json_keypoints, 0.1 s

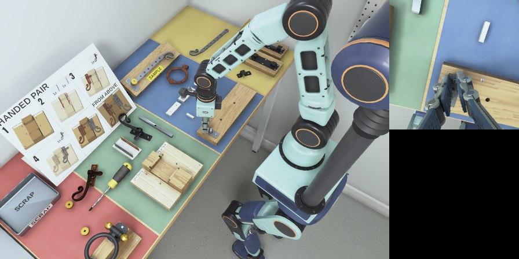R 359 104 43, 0 0 -100, 60 -80 0, 12. Base. Camera -68 633 1045, 37 -41 -83, -74 -67 -1
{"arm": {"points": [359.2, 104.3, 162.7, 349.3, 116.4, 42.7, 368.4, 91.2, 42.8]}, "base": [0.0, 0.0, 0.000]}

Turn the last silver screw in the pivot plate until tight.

{"arm": {"points": [359.2, 104.2, 159.7, 354.0, 112.6, 39.7, 363.6, 95.0, 39.8]}, "base": [0.0, 0.1, 0.000]}
